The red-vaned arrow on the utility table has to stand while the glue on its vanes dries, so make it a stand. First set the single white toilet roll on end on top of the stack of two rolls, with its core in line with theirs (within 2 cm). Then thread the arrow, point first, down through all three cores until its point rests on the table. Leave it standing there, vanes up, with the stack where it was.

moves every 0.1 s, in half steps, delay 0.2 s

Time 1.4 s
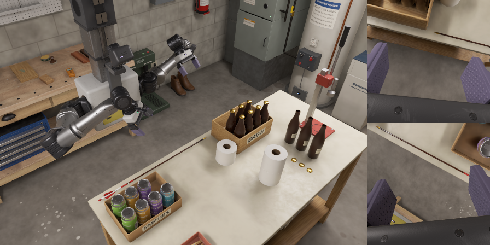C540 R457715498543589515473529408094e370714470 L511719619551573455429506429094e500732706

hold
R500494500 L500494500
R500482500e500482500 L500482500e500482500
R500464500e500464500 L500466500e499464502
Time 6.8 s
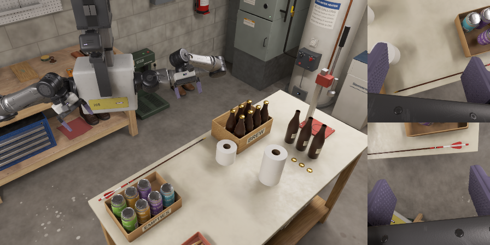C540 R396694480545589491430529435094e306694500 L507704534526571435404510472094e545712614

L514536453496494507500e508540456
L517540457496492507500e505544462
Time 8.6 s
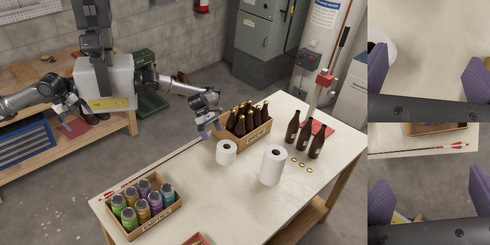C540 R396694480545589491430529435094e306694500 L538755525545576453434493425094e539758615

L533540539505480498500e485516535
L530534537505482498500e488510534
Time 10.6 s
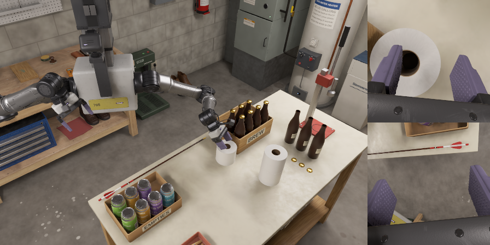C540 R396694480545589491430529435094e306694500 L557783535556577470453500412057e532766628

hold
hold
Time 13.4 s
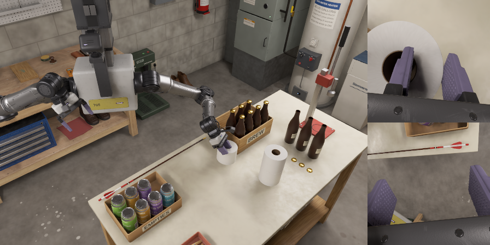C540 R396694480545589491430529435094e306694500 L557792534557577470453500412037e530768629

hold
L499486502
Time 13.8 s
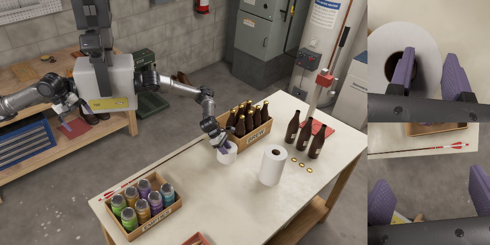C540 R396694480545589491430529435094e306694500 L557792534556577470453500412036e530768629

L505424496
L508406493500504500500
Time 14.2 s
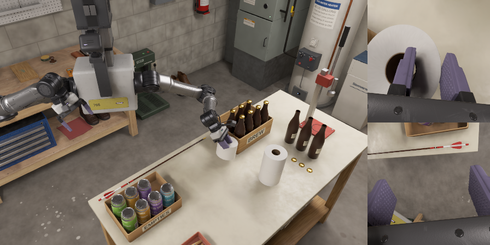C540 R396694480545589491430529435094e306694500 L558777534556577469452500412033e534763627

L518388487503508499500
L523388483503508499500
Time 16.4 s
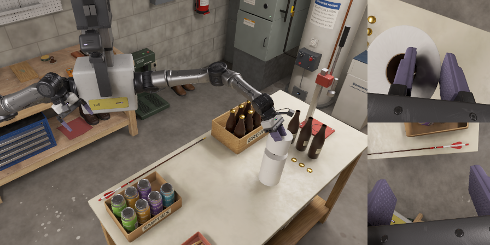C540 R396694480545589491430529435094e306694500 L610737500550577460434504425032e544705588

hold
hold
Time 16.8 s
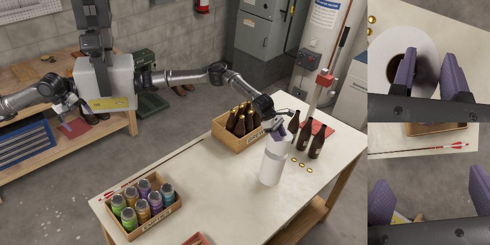C540 R396694480545589491430529435094e306694500 L610737500550577460434504425032e544705588

L500514500
L498524499
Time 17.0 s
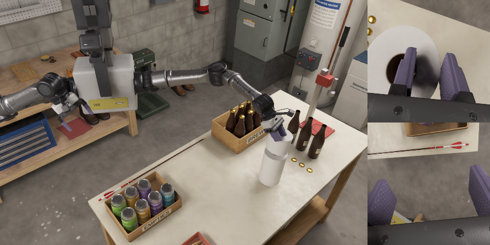C540 R396694480545589491430529435094e306694500 L610737500550577460434504425032e544705588

L498528499
L498524499
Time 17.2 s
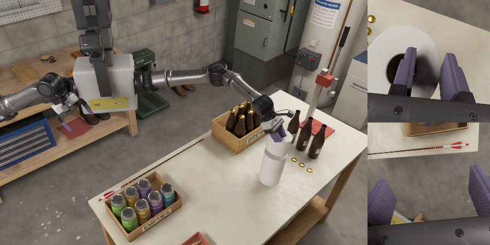C540 R396694480545589491430529435094e306694500 L610740500550577460434504425032e544706588

L500516500
L500508500
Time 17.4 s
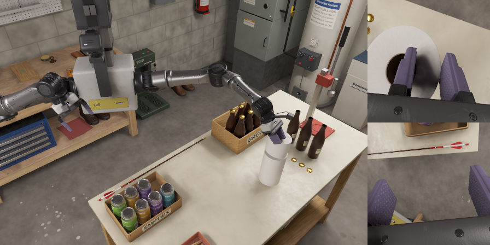C540 R396694480545589491430529435094e306694500 L610742500550577460434504425032e544706588

hold
hold
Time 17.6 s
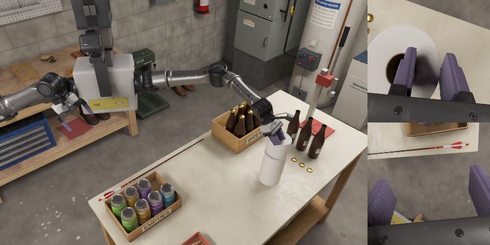C540 R396694480545589491430529435094e306694500 L610743500550577460434504425032e544706588

hold
L500502500500500500522
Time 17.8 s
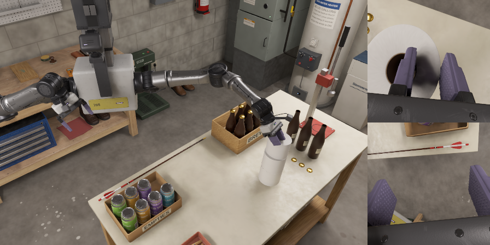C540 R396694480545589491430529435094e306694500 L610743500550577460434504425032e545707588

hold
hold
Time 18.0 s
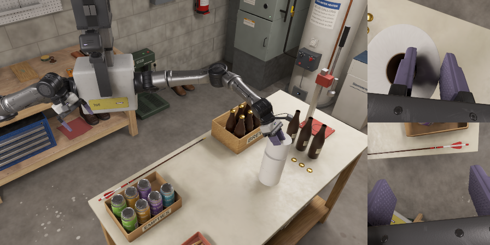C540 R396694480545589491430529435094e306694500 L610743500550577460434504425032e544707588

hold
hold
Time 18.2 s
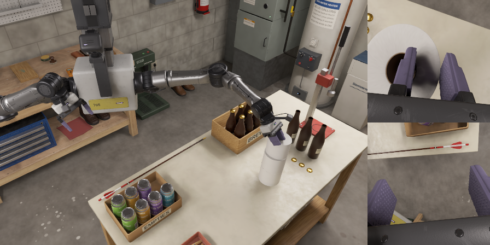C540 R396694480545589491430529435094e306694500 L610743500550577460434504425037e545707588

hold
hold
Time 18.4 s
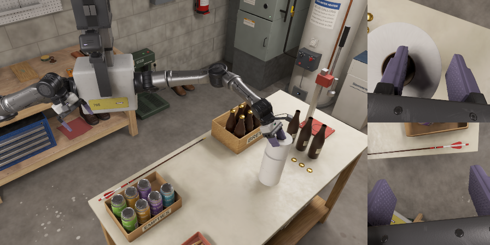C540 R396694480545589491430529435094e306694500 L610744500550577460434504425054e545707588

hold
hold
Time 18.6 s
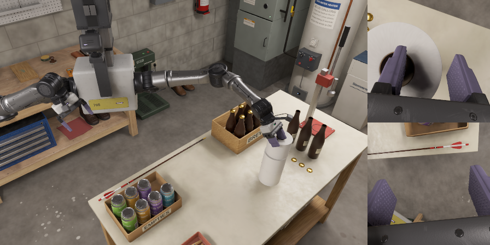C540 R396694480545589491430529435094e306694500 L610743500550577460434504425054e545707588

hold
L500498500
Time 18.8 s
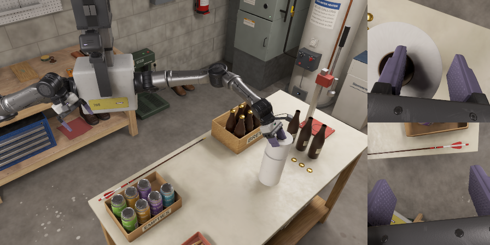C540 R396694480545589491430529435094e306694500 L610743500550577460434504425054e545707588

hold
hold
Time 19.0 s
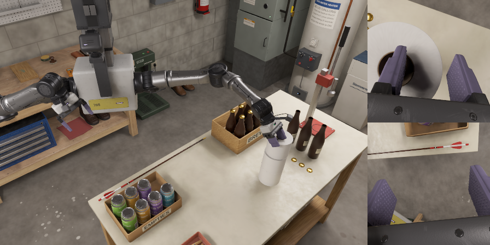C540 R396694480545589491430529435094e306694500 L610743500550577460434504425054e545707588

hold
R513520509500498500460 L498486499
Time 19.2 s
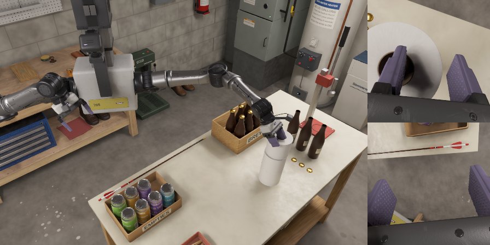C540 R396694480545589491430529435094e306694500 L610743500550577460434504425054e545707588

R530542521500492500460 L498470499
R546566532497480501460 L497452501e500496500
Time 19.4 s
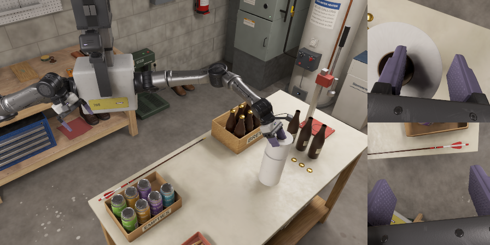C540 R397695481545589491430529434094e306694500 L610743500550577460434504425054e544706588

R557578538496470500500 L495446502e499492502
R561588543495464497500 L479440500
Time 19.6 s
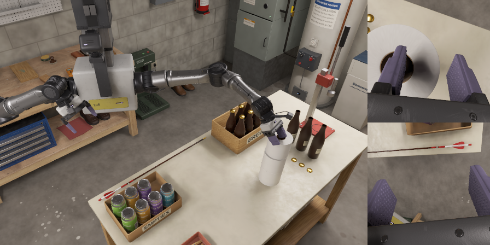C540 R400700483545589493433529432094e307696499 L610739500550577460434504425054e544706588

R563588544495460497460 L462432499499502502500
R561586543495460497463 L436436501501502503500
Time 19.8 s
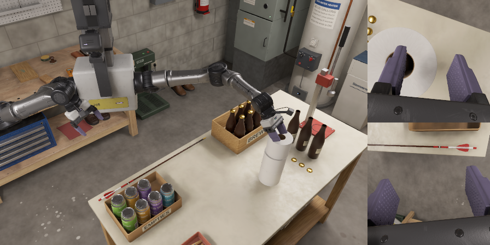C540 R408711488546589498444527422077e312702496 L608732500550577460434504425054e544704589

R561586543493460496500 L417446502503502504500
R560588544494460494500 L405452503503502504500
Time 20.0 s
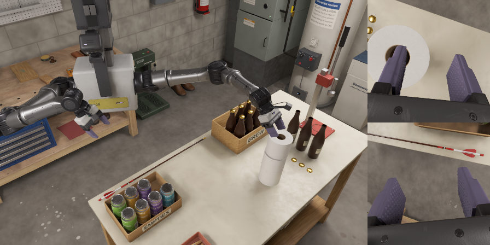C540 R412717492547588501453526416063e313705495 L604726500549577459433503425054e544703590

R560588544494460494500 L403454502500502504500
R561586543495462493500 L403454502500504504500
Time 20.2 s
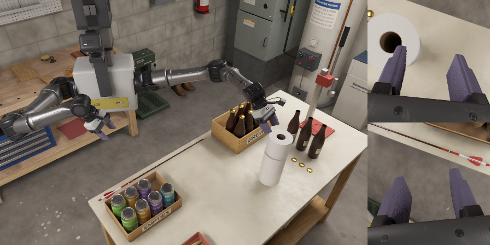C540 R419726496547588506466524409045e318711493 L595721500548578460433503426054e544703592

R561586543493462492500 L402454501502504505500
R561586543493462492500 L402454501502504505500
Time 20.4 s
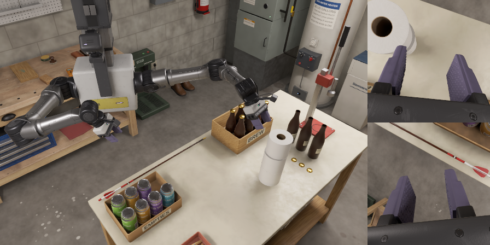C540 R426738502548587512483523404040e326720491 L583715500547578459432502427054e544702596

R560586544494460490500 L403456502502502505500e495480497
R561586543492462489500 L410460501502502505500
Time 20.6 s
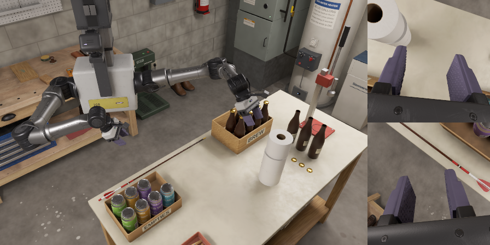C540 R433747506549586517497521402040e331726490 L573710500545579459431501428054e544700596

R559586542492462489500 L419464501
R561586543493462487500 L436470501501502503500
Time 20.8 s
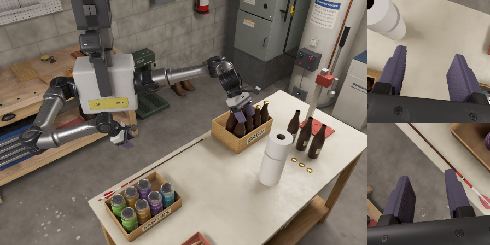C540 R437753510549584521508519402040e334730490 L565706501544580459431501428054e543699596

R559586542493464487500 L454478500
R557588542492464486500 L475490500501502503500
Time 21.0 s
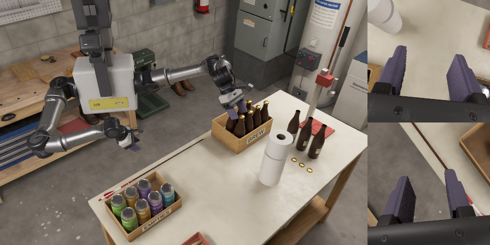C540 R444762514549583525522516404040e340736491 L558703501543580459430500428054e543696596

R555590541493464484500
R554592539494464483500
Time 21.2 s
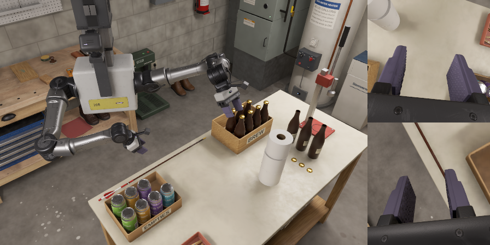C540 R451773519550581531538511408040e348746494 L553701501542581459430500429054e542694595

R549592536493466484500
R542590532493474487500
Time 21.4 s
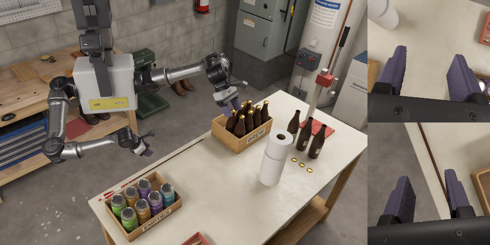C540 R456780522550580534548508412040e351750495 L553701501542581459430500429054e542694595

R534582525496482491500
R523568520498490495500
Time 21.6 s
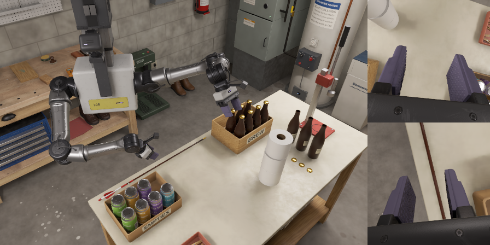C540 R460790526550578538558503419040e355756498 L553701501542581459430500429054e542694595

R516550513
R508526507
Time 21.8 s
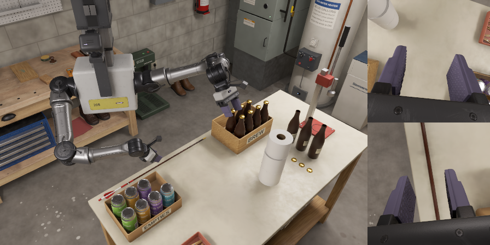C540 R464798529550577540563500422040e359762501 L553701501542581459430500429054e542694595

R502508501
hold
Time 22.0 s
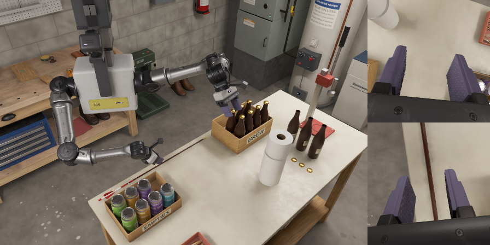C540 R465803530550577541563500423040e361765504 L553701501542581459430500429054e542694595

hold
R500512500500500500496
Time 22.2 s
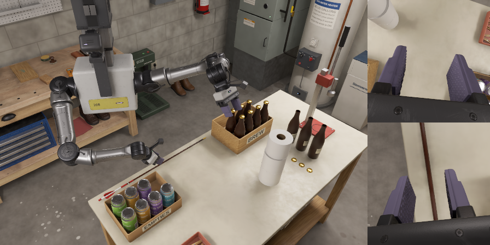C540 R465803530550577541563500422040e361765504 L553701501542581459430500429054e542694595

R499524502
R498536504
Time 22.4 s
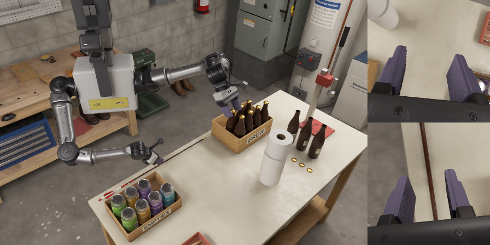C540 R465803530550577541563500422040e361765504 L553701501542581459430500429054e542694595

R498536504
R497530501
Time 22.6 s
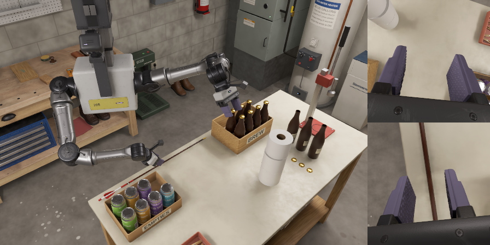C540 R465806530550577541563500423040e361767504 L553701501542581459430500429054e542694595

R497522501
R500516500
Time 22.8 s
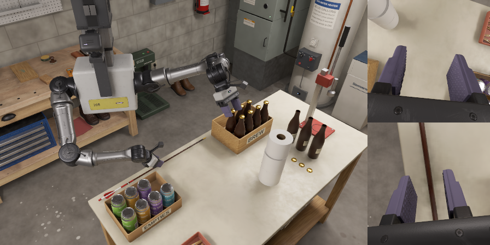C540 R465811531550576541563500423036e360769506 L553701501542581459430500429054e542694595

R500512500
hold
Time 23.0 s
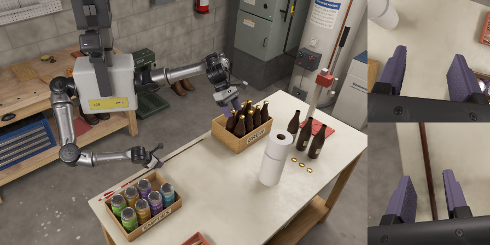C540 R465812531550577541563500423036e360770506 L553701501542581459430500429054e542694595

hold
hold
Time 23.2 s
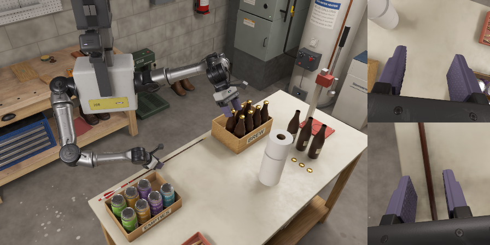C540 R465813531550577541563500422036e360770506 L553701501542581459430500429054e542694595

R500500500500500500464
hold
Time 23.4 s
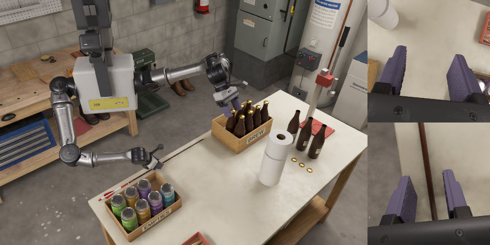C540 R465813531550577541563500422036e360770506 L553701501542581459430500429054e542694595

hold
hold
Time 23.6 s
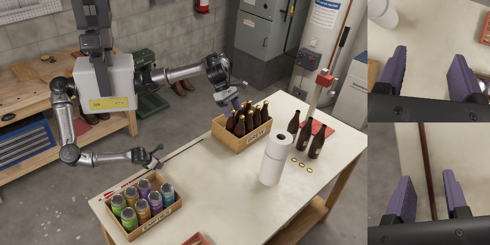C540 R465813531550577541563500422036e360770506 L553701501542581459430500429054e542694595

hold
hold
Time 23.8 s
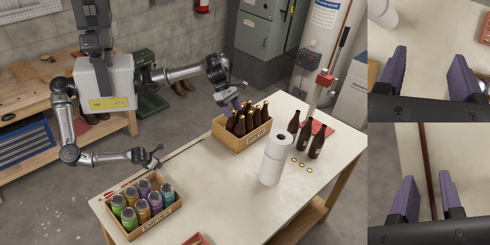C540 R465813531550577541563500422024e360770506 L553701501542581459430500429054e542694595

hold
hold
